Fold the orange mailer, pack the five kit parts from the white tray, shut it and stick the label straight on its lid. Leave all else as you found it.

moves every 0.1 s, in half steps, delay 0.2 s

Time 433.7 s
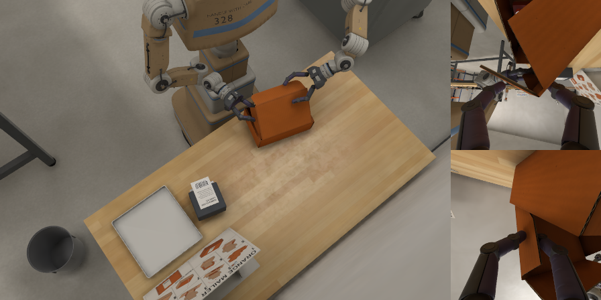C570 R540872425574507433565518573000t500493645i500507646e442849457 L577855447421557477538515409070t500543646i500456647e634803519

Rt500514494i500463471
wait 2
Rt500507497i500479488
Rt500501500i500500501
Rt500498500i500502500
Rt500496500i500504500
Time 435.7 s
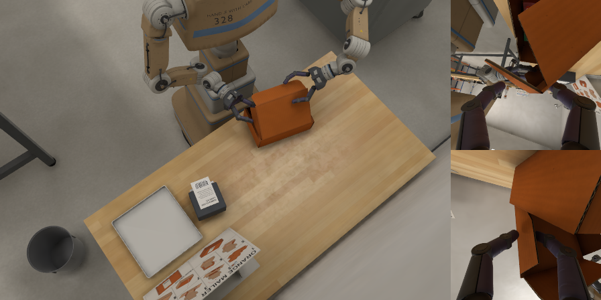C570 R539873428574508433565518574022t500480646i500519647e440850458 L577854447420557479538520410069t500543646i500457647e633801516

R472496542t500489500i500511500e472508542
R464494530t500481500i500519500e464500532
R454490513e456492515
R443488496
R438486486
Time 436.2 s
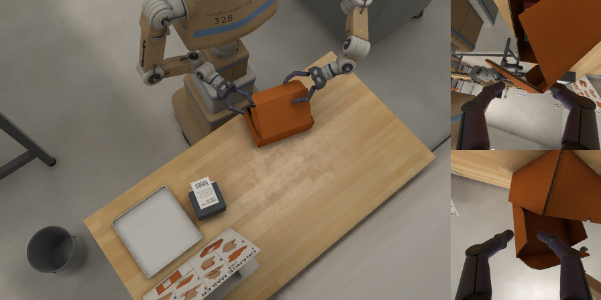C570 R529871437574508433565519574055t500463646i500535647e431850467 L577854447420557479538520409069t500543646i500457647e633801516

R436484485
R451484484489490509500t500489500i500511500
R474486481474474528500t500485500i500515500
R493486478465462541500i500514500
R497486476461458546500
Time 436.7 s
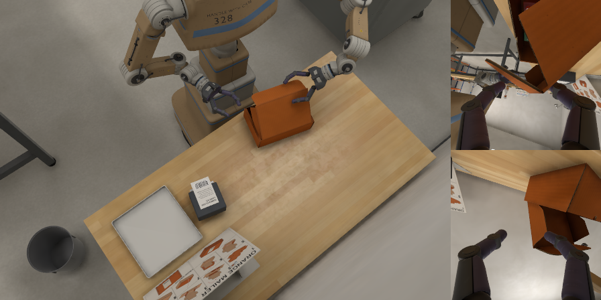C570 R517868432581511442551536578081t500451646i500548647e416841458 L577854447420557479538520410069t500543646i500457647e633801516

R497486479461456546500
R499484480461456546500
R499484480461456546500
R500484479461454548500
R501484480462456547500
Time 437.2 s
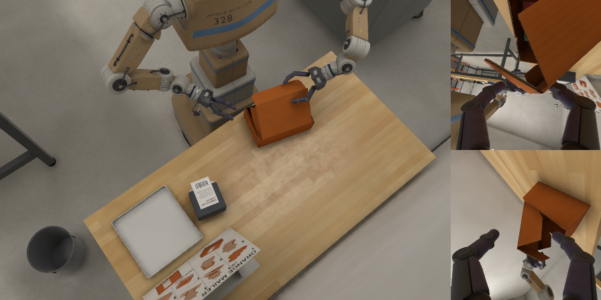C570 R517865427590529466503573569090t500447646i500553647e406820440 L577854447420557479538520410069t500543646i500457647e633801516

R503482481461456548500
R503482481461456548500
R503482481461456548500e532444451
R503484481462456547500
R504484480462456547500
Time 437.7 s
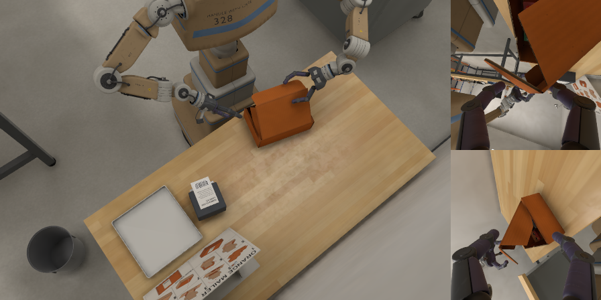C570 R517862421578561486443579524090t500447646i500553647e408803428 L577854447420557479538520410069t500543646i500457647e633801516

R504482480461456548500
R504482483461456548500
R507482482460456550500
R507484482460458550500
R519490466468466541500
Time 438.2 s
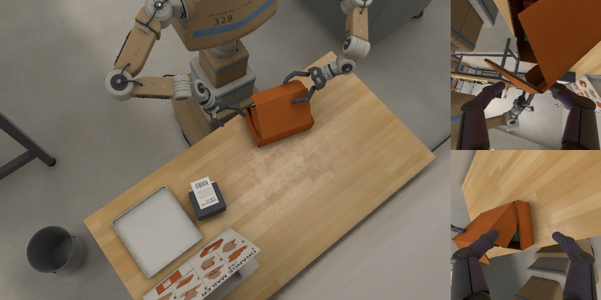C570 R517859416555583487418551475090t500447646i500553647e426792416 L577854447420557479538520410069t500543646i500457647e633801516

R542502439480482523500
R560514417492494509500e572498490
R568520405e573504494
R580516432
R598514484
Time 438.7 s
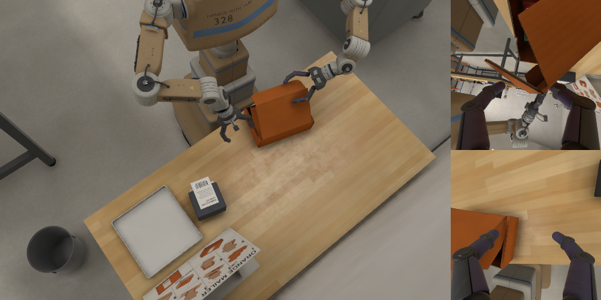C570 R530862396540590481415528455090t500447646i500553647e448787411 L577854447420557479538520410069t500543646i500457647e633802516

R614514524
R618512544
R617512548
R619512549
R613524547
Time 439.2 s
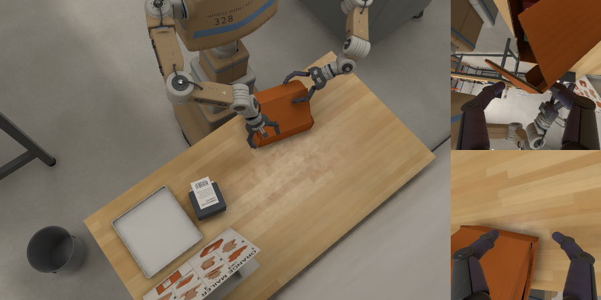C570 R561867402540590481415528455090t500447646i500553647e477790416 L577854447420557479538520410069t500543646i500457647e633802517

R603546543
R578558532
R536554513
R511552502
R500552500
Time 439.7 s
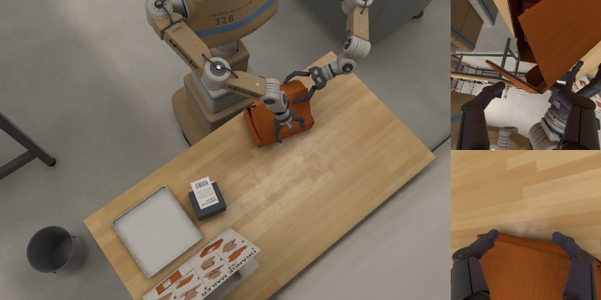C570 R580880409540590481415528455090t500447646i500553647e501797433 L577854447420556479538520409069t500543646i500457647e633802517

R498544506
R494528510
R492514512
hold
hold
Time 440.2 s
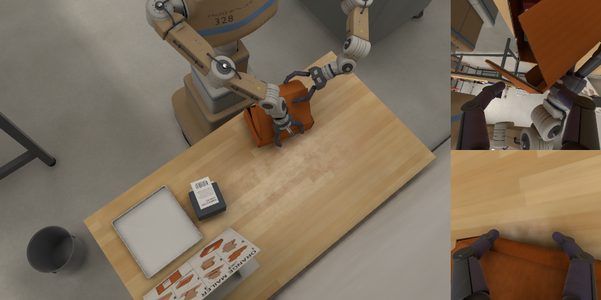C570 R580889410540590481415529455090t500447646i500553647e503804438 L577854447420557479538520410069t500543646i500457647e633802517

hold
hold
hold
R493494505
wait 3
L496510507484504494500i500501500
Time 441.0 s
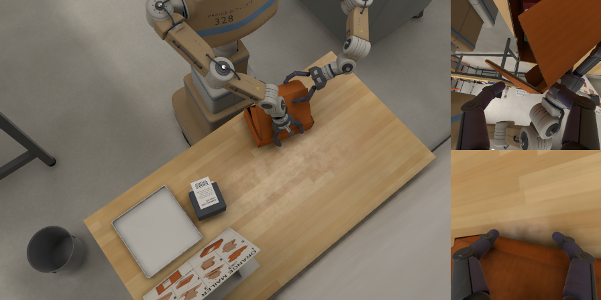C570 R580889410541589481416529455090t500447646i500553647e502804437 L577854447420557479538520410069t500543646i500457647e633802517

L495520512468506488500
L495522515468504488500t500494500i500509499
L494520513475500489500t500487498i500519497
L495518509478498492500t500479496i500530493
L495518509477500490500t500478495i500529492
